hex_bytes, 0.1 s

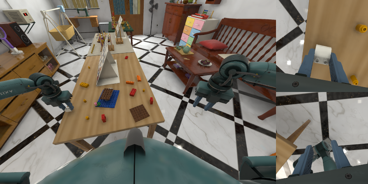R 299 361 256, 0 100 -1, 91 0 -43, 39. L -418 462 313, 0 100 1, 98 0 18, 31. Base. Head -1 46. Camera 506, 0 72 69, 100 0 0

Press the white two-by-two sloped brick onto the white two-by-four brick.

800800800800800800A6480180176B7FE8037F9FFF800800800800800
